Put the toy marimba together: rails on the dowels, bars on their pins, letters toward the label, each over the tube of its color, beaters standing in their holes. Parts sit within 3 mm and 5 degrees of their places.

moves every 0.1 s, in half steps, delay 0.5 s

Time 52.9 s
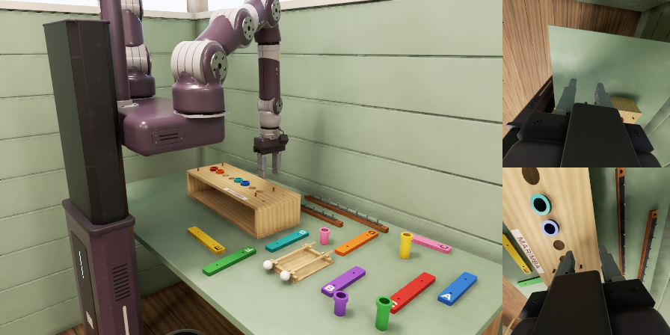C517 R520601541500600500580500560048e510475532 L382573608500600500580500559038e390450587

R588500427
R588500427
R588502427
R588502427
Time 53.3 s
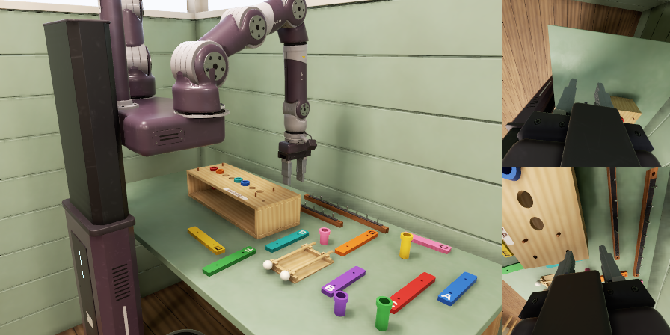C517 R539601526500600500580500559048e524475519 L382573608500600500580500559038e390450587

R587500429
R587500429
R588500427
R587500429
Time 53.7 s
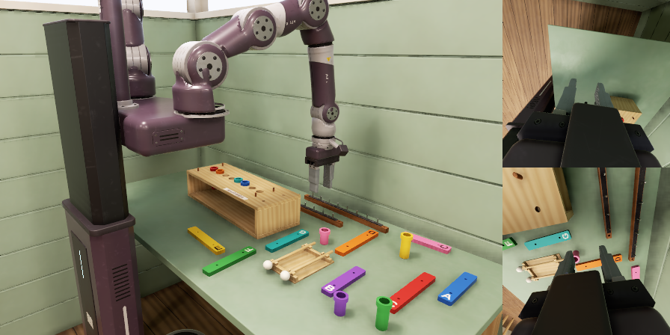C517 R557601511500600501580500559048e535477504 L382573608500600500580500559038e390450587

R587500429499502499500
R587502429
R587504429
R576516438
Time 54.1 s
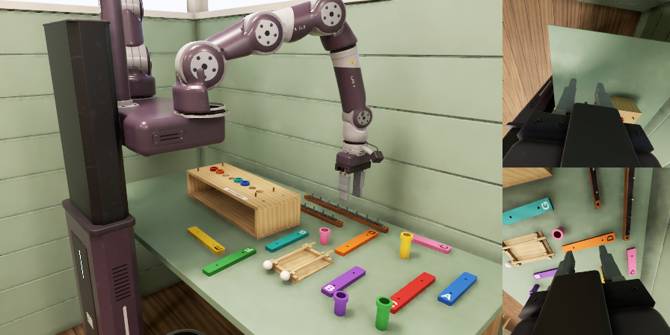C517 R576602496500600501580500559048e542482491 L382573608500600500580500559038e390450587

R558534453
R535544470
R514540486
R503526497
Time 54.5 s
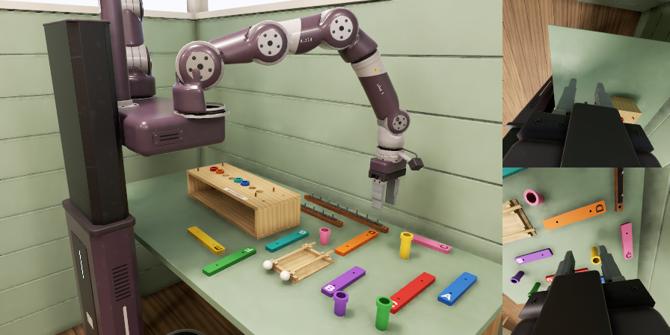C517 R592602483499600500581500559048e547492480 L382573608500600500580500559038e390450587

R500512500
hold
hold
hold
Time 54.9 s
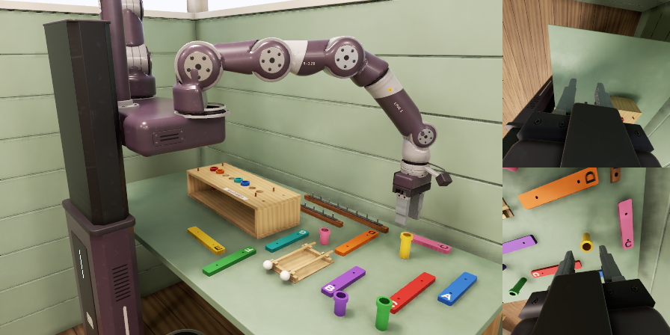C517 R600611476499600500581501559048e549506476 L383573608500600500580500559038e390450587

hold
hold
R497496503
hold
R497498500
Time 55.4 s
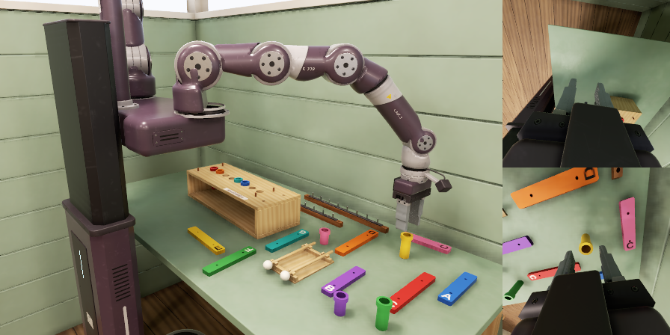C517 R601612476500600500581500559048e549508476 L382573608500600500580500559038e390450587

hold
hold
R499514496
R499530493
R499536493
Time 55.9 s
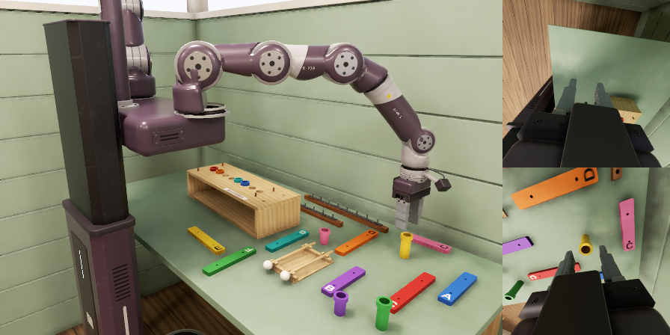C517 R600612476500600500581500559048e549508476 L382573608500600500580500559038e390450587

R500532497
R499518499
R497504500
R499498499501500499500
R499498499501500499460
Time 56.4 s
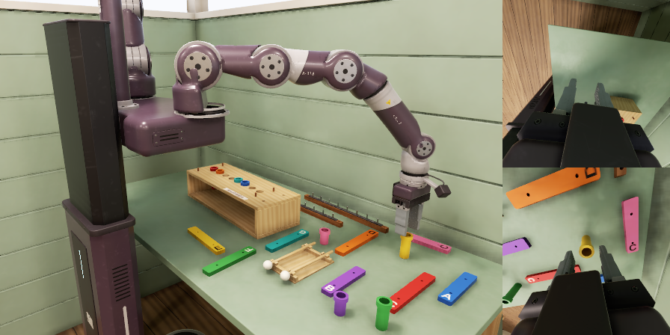C517 R600619475500600500581500559048e549514476 L382573608500600500580500559038e390450587

R499498499500500500460
R499498499500500500460
R497498500500500500490
R497498500500500500490
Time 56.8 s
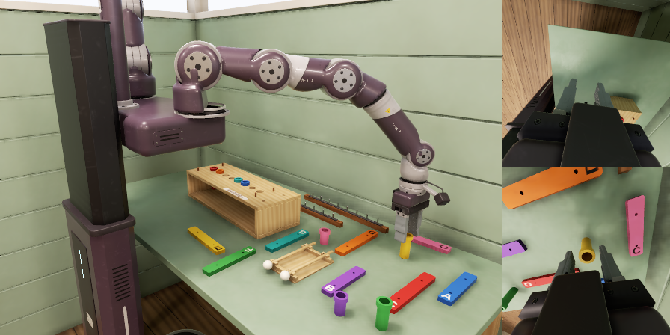C517 R600620475500600500581500559048e549516475 L382573608500600500580500559038e390450587

R499498499500498500490
hold
hold
hold
hold
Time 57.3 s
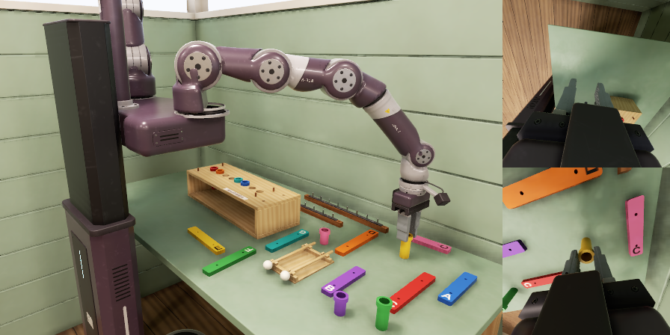C517 R600620475500600500581500559029e549516475 L382573608500600500580500559038e390450587

hold
R499488501
R499474501
R496452501
R489432505
R471416519
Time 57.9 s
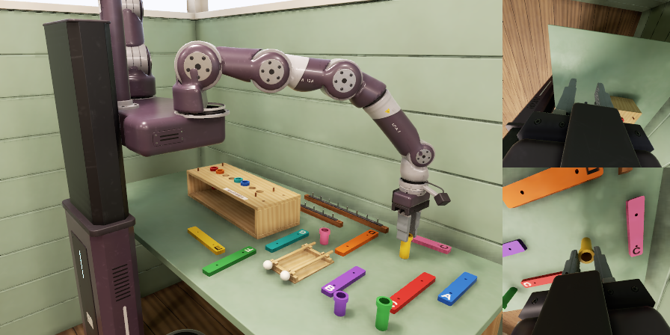C517 R600620475500600500581500559029e549516475 L382573608500600500580500559038e390450587

R451414536
R434430549
R421452559
R414472566
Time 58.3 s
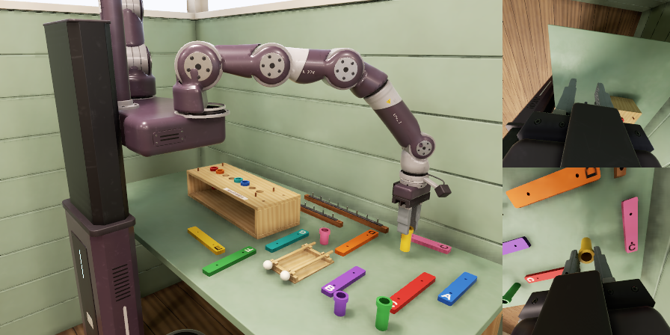C517 R599609477501600500581499559029e549506476 L382573608500600500580500559038e390450587

R411482569
R409488567
R409490567
R411490569
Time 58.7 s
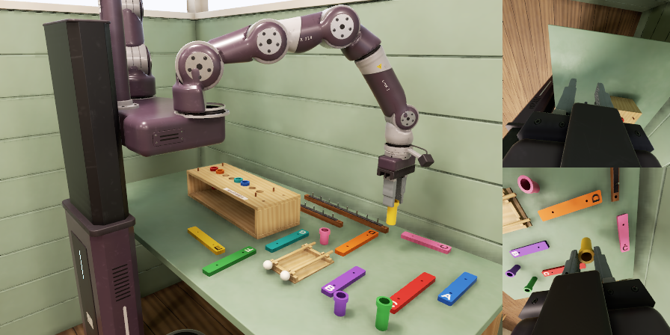C517 R585596488501600500580499559029e544484482 L382573608500600500580500559038e390450587

R409488567
R409488567
R411490569
R411490569
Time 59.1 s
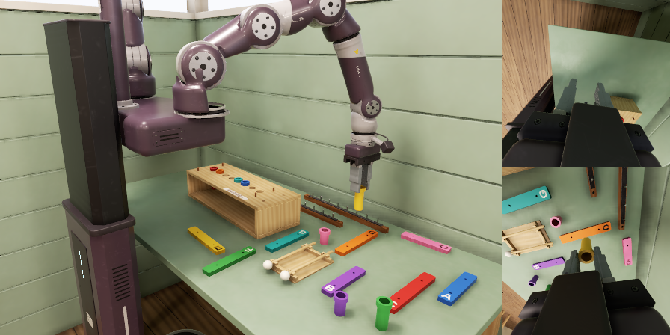C517 R569594501501600500580499560029e537474493 L382573608500600500580500559038e390450587

R411488569
R409488567
R409490567
R409490567
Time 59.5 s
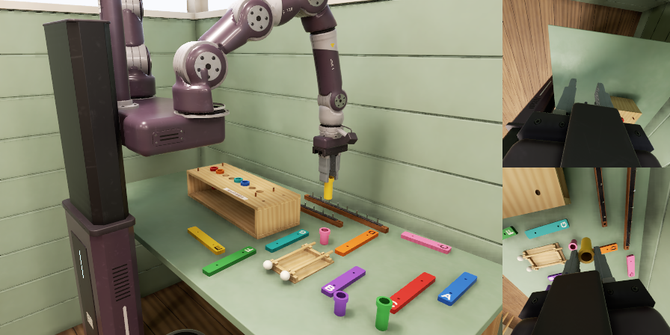C517 R550592516501600500580499559029e528468505 L382573608500600500580500559038e390450587

R411490569
R409490567
R409488567
R411488569
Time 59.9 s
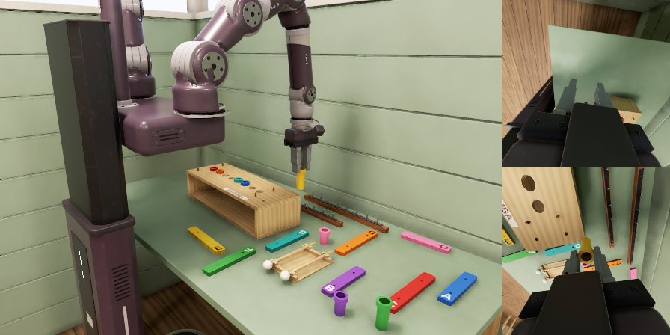C517 R529589532501600500580499560029e516465518 L382573608500600500580500559038e390450587

R411490569
R409490567
R409490567
R409490567
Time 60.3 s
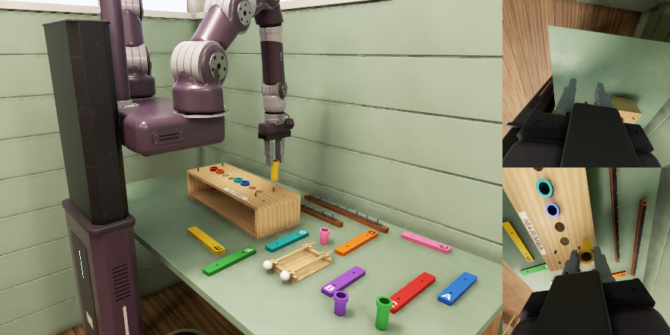C517 R510587547502600500580499559029e501463528 L382573608500600500580500559038e390450587

R414494566
R422510558
R438526545
R465534525
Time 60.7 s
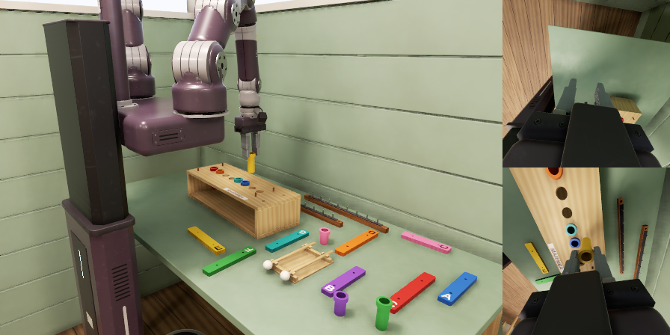C517 R492585562502600500580499560029e485463535 L382573608500600500580500559038e390450587

R488534508503500503500
R499522501
hold
hold
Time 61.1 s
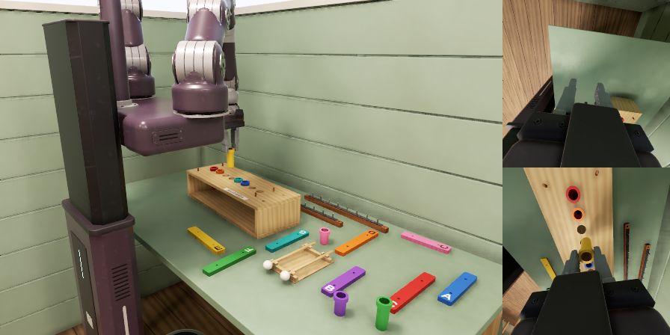C517 R478587573502600499580499560029e474468541 L382573608500600500580500559038e390450587

hold
R499504493
R497510491
R499512493
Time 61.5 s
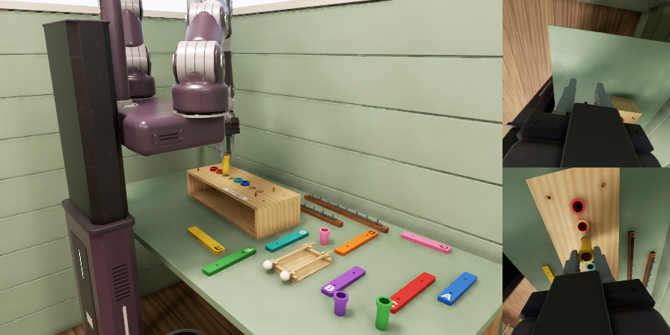C517 R476592574501600500580499560029e473472543 L382573608500600500580500559038e390450587

R500508497
R501508499
R500510497
R500520497
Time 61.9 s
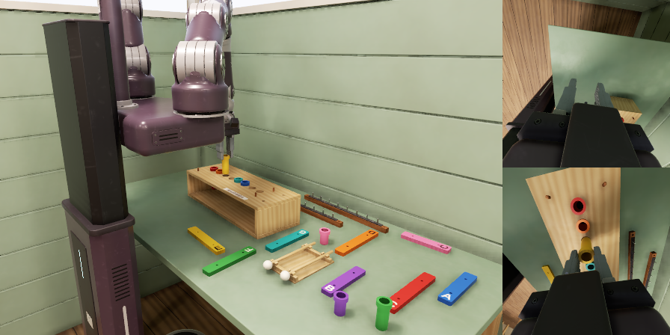C517 R476593574501600500580499560029e473473543 L382573608500600500580500559038e390450587

R500530497
R500542497
R500550497
R500542497
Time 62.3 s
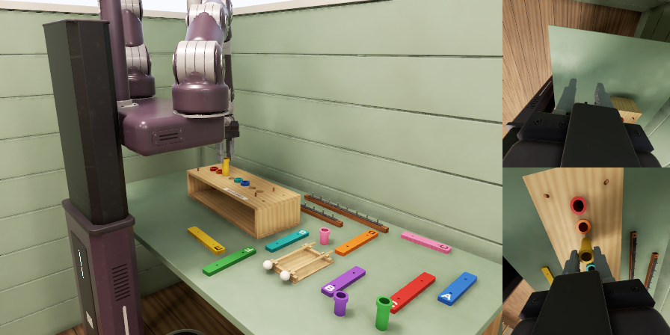C517 R476596573501600501580499559029e473474544 L382573608500600500580500559038e390450587

R500526497
R500510497
R500502497
hold
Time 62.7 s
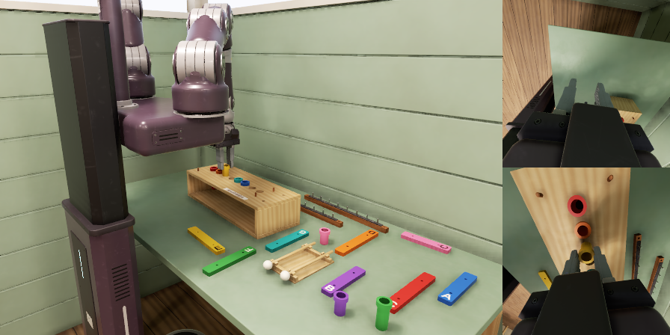C517 R476604574501600500580499560029e473482547 L382573608500600500580500559038e390450587

hold
hold
hold
hold
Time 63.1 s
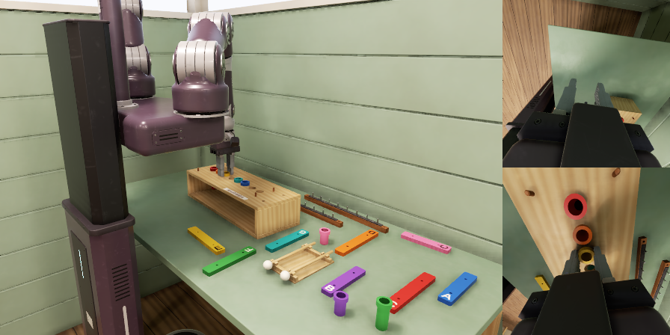C517 R476608573501600500580499560029e473485548 L382573608500600500580500559038e390450587

R500498494
hold
hold
R500498494499500499510
R500498494499500499508
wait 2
R500492500
R500480500
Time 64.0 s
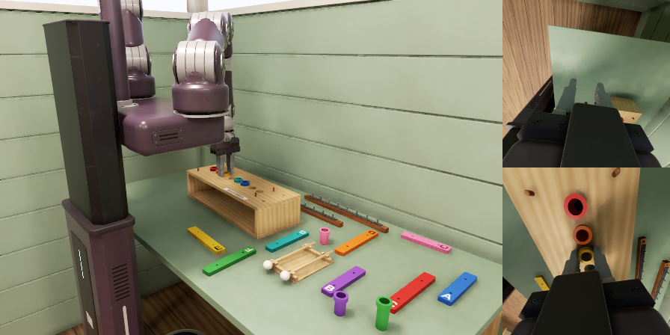C517 R476608573501600501580499560029e473485548 L382573608500600500580500559038e390450587

R506470486
R518466461
R533472439
R546484415
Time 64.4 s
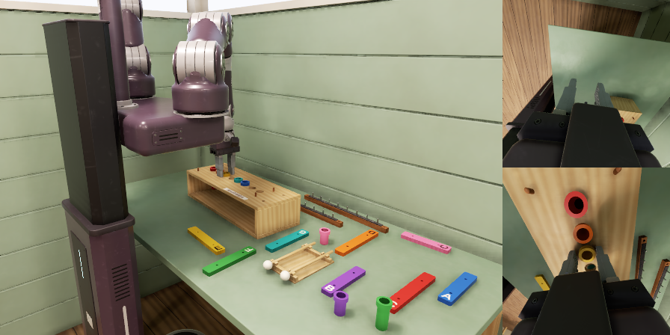C517 R476608573501600500580499560037e473485548 L382573608500600500580500559038e390450587

R540494426
R519498462
R503500489
Re502498514
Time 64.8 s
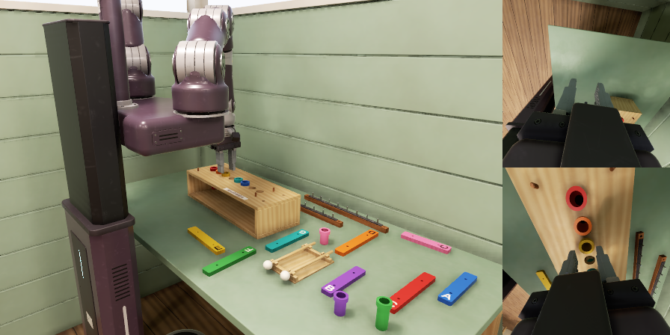C517 R479602568501600501580499560037e476477545 L382573608500600500580500559038e390450587

hold
Re503498511
hold
hold
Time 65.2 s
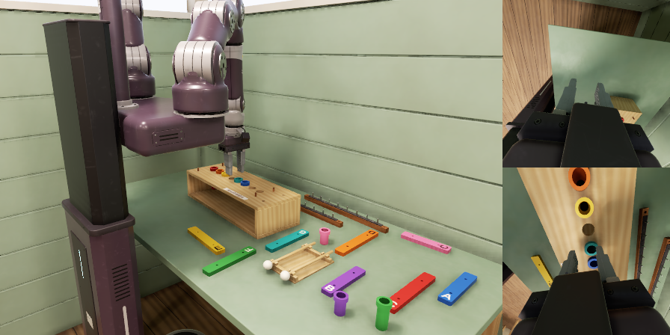C517 R485601556501600501580499560037e481475542 L382573608500600500580500559038e390450587

R504498493500500500511
R509498483
R510500476501500501500
R513500471
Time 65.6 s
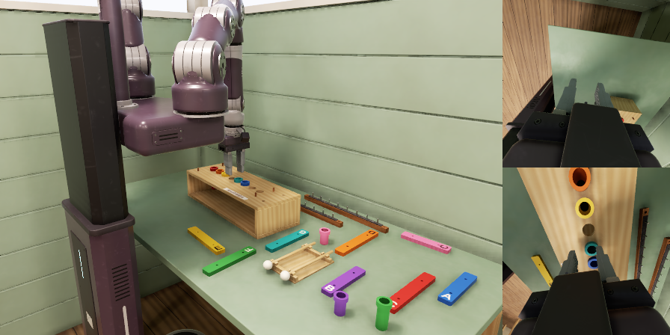C517 R485601556501600500580499560037e481475544 L382573608500600500580500559038e390450587

R518500469499500499500e517498498
R518500469e517498500 Le500500500
R516500471500500497500
R519500462
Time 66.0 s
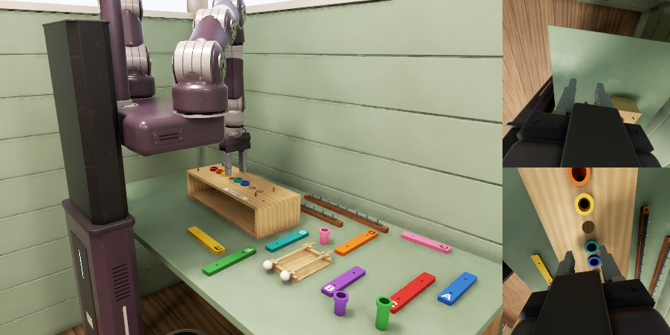C517 R486601555501600500580499560048e483474544 L382573608500600500580500559038e390450587

R533502433
R546504409
R552504401
R552504398
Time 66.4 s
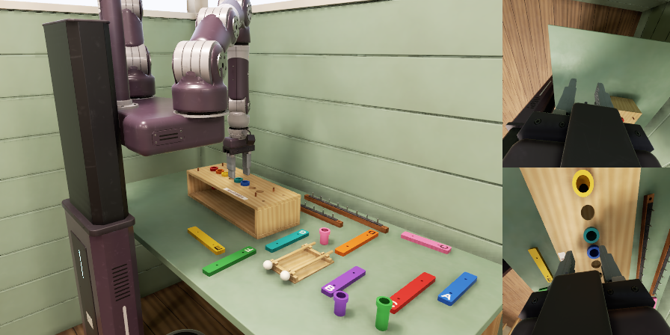C517 R489601548500600500580500560048e487474543 L382573608500600500580500559038e390450587

R552504398
R552504398
R552504398
R552504395497500497500
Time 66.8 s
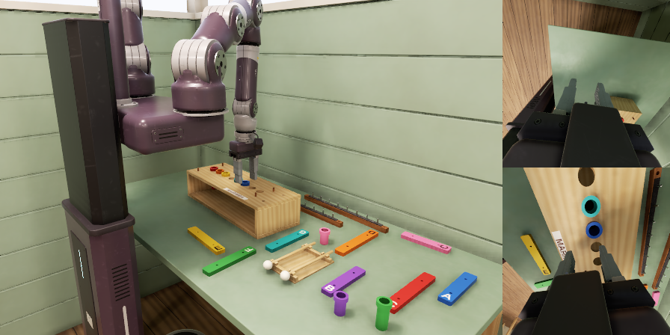C517 R498602531500600501580500560048e501475537 L382573608500600500580500559038e390450587

R553504397
R552504398
R552504398
R551504399497502500500
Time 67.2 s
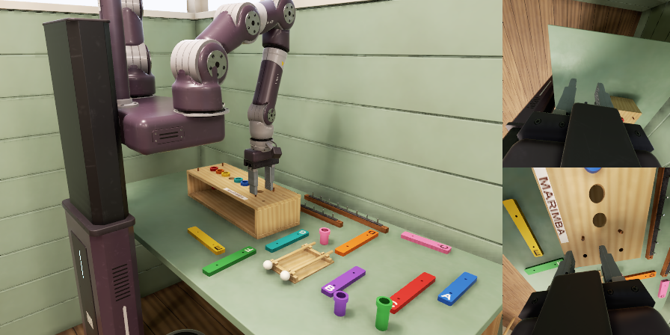C517 R508603513500600501580500560048e523478521 L382573608500600500580500559038e390450587

R551504399
R553504399
R553504399
R552504401
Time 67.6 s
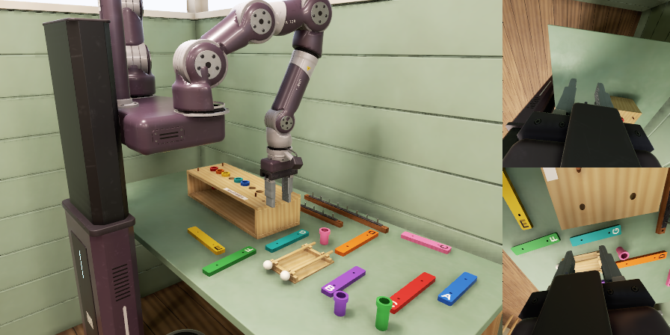C517 R519604491500600501580499560048e539479493 L382573608500600500580500559038e390450587

R552504401
R549502406
R538502430
R529500450
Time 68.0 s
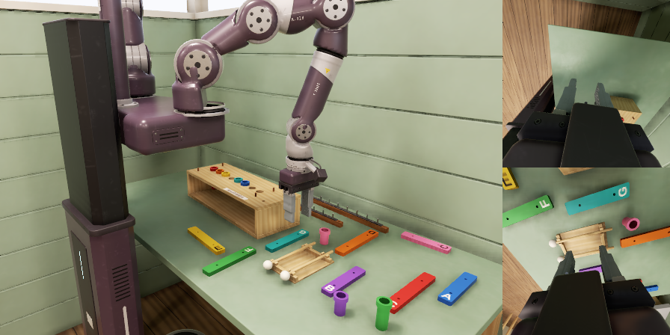C517 R532605467500600501581499559048e541479466 L382573608500600500580500559038e390450587

R524500461
R522500460
R529500450
R540502429
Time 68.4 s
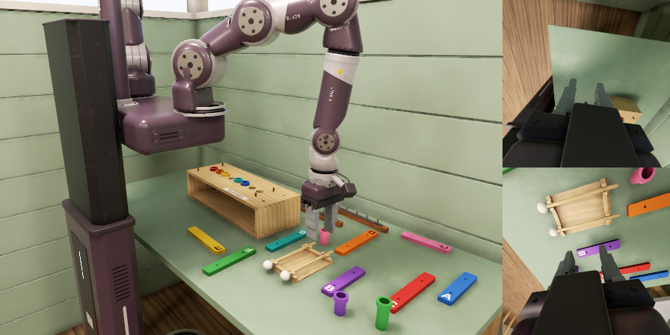C517 R541606448500600501581499559048e538479450 L382573607500600500580500559038e390450587

R549502409
R552502401
R550504402499500499500
R549508406
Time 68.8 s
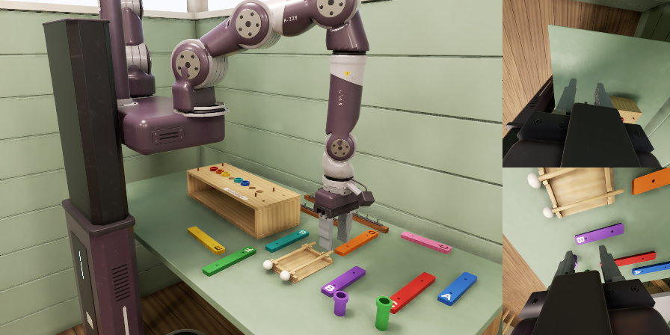C517 R546607439500600500581500559048e537480444 L382573608500600500580500559038e390450587

R540516423
R524524452
R509526480
R502516496
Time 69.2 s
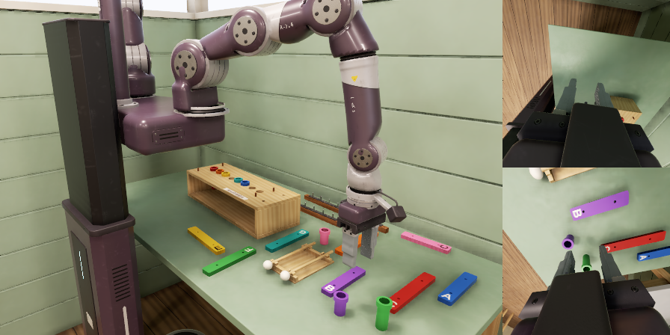C517 R556608421500600501581499559048e534486433 L382573607500600500580500559038e390450587

R499504501
hold
hold
hold
